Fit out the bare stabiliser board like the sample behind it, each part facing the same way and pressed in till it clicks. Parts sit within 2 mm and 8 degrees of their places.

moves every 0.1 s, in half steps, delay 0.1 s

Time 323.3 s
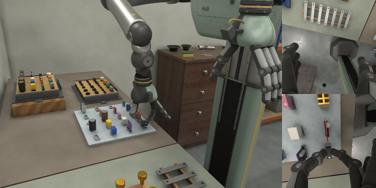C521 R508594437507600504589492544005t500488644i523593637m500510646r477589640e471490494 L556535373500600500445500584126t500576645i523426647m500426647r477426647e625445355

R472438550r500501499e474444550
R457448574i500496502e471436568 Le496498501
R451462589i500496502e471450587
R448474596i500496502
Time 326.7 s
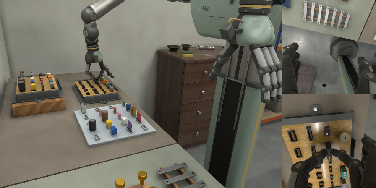C521 R442590542506600506589492544005t500488644i523578645m500510646r477584643e480480586 L556535373500600500445501584126t500576645i523426647m500426647r477426647e625445355

R502508502
R502510502
R502514502
R500522500
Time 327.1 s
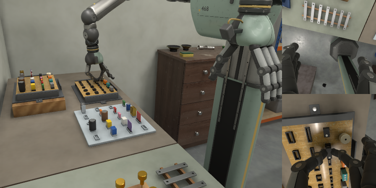C521 R442593543506600506589492544004t500488643i523578645m500510646r477584643e480481586 L556535373500600500445501584126t500576645i523426647m500426647r477426647e625445355

R500534500
R502542500t500529482
R502542500t500529482
R504520501
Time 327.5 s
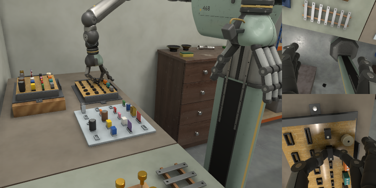C521 R442595542506600506590492544004t500491641i523578645m500512646r477584643e478482584 L557535373500600500445500584126t500576645i523426647m500426647r477426647e624445355

R506498501
R506494501
hold
R506496499
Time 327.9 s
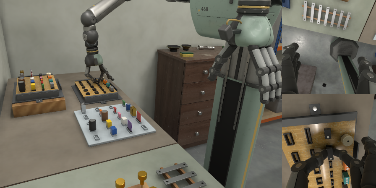C521 R442594542507600506589492544004t500490642i523578645m500512646r477584643e479482585 L556535373500600499445501584126t500576645i523426647m500426647r477426647e625445355

hold
Rt500523487m500459473r500504498
Rt500508496m500484493r500501499
R504500499t500500499m500501500r500499500
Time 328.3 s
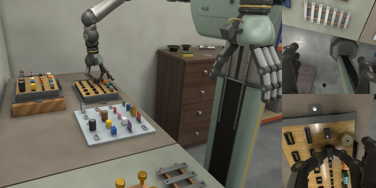C521 R442594542506600506589492544005t500489642i523578645m500512647r477586642e480482585 L556535373500600500445501584126t500576645i523426647m500426647r477426647e625445355

Rt500499500r500499501
Rr500497502
Rt500499500m500500499
R502496500t500497500i500505498m500503499r500503499
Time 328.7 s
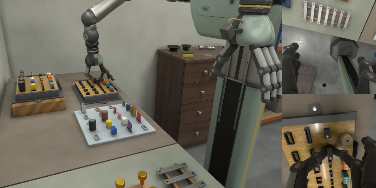C521 R442594542506600505589492544009t500487643i523578645m500514647r477583644e480482585 L556535373500600500445501584126t500576645i523426647m500426647r477426647e625445355

R504478499t500496500r500505497
R504464499m500503500
R502472500t500498501i500506497r500506496
Rt500498501i500512493r500507495
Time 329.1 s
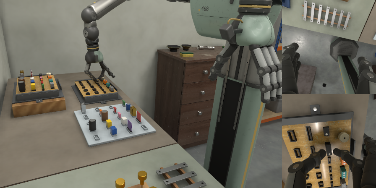C521 R442589542506600506589492544016t500484643i523583643m500517647r477588641e481481587 L556535373500600500445501584126t500576645i523426647m500426647r477426647e625445355

Rt500498502i500515490r500512491
Ri500513490r500509493
R502498500i500508493r500506495
Rt500499501i500506495r500505496
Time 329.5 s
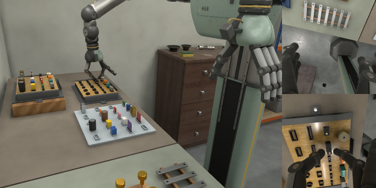C521 R442589542506600506589492544018t500482644i523596635m500517647r477597634e481481587 L556535373500600500445501584126t500576645i523426647m500426647r477426647e625445355

R502498500502500498500t500502500i500507494m500497500r500505495
R500500500505500491500t500504500m500495500
R500500500506502487500t500505500m500495500
R502500498505502491500t500504500m500495500
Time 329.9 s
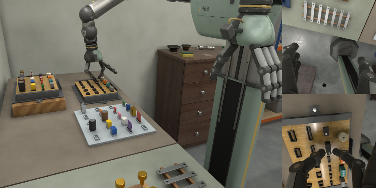C521 R442589542512599508589486543012t500484645i523600631m500514647r477602630e478481583 L556535373500600499445501584126t500576645i523426647m500426647r477426647e625445355

R502500500503500494500t500504500m500495500
R502498502503500496500t500504500m500495500
R502498500503500496500t500504500m500495500
R502498500501500496500t500504500m500495500
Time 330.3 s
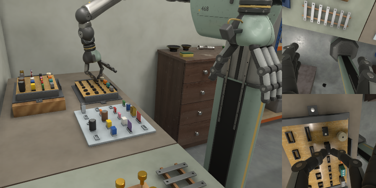C521 R442589542516598511588481543002t500489645i523600631m500508647r477602629e476481580 L556535373500600499445501584126t500576645i523426647m500426647r477426647e625445355

R500508500501500496500t500504500m500496500
R500522500t500504500
R502532500t500502499m500495498
R504540501t500503498i500500499m500488495r500499502
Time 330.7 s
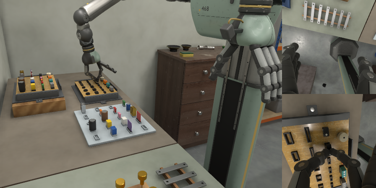C521 R442591542518598512588479542000t500493644i523601631m500509647r477602629e474481577 L557535373500600500445500584126t500576645i523426647m500426647r477426647e625445355

R504526503t500502499i500499501m500488496r500498502
R504496501i500499501r500497503
R504482501r500494505
R504482501
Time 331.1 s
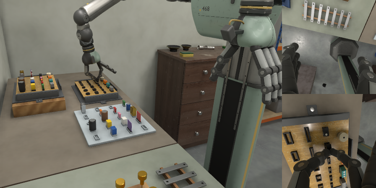C521 R442590542518598512588479542000t500492644i523599633m500506647r477600632e475481578 L556535373500600500445501584126t500576645i523426647m500426647r477426647e625445355

Rt500504499i500499501m500489495r500495504
Rt500506498i500498501m500488495r500495503
Rt500507497i500498502m500487494r500496503
Rt500508497i500498501m500486493r500496503
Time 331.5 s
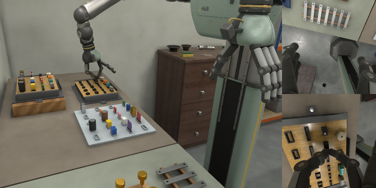C521 R442589542518598512588479542000t500492644i523597634m500505647r477593636e475481579 L556535373500600500445500584126t500576645i523426647m500426647r477426647e625445355

Rt500509496i500496503m500484492r500497502
Rm500483491r500497502
Rt500509496i500494504r500496502
R504498499499500504500t500502499i500493504m500493497r500493504
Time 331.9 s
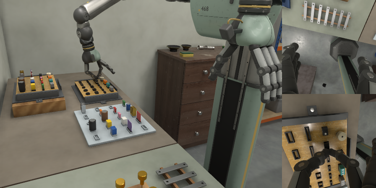C521 R442589542518598512588479542000t500492644i523593637m500505647r477590639e475481579 L556535373500600500445501584126t500576645i523426647m500426647r477426647e625445355

R506500499492500513500t500500499i500494504m500496498
R508500497487498522500i500496502r500498501
R508500499489498522500i500499500m500496498r500502499
R506504497492500515500t500501499i500502499r500504498
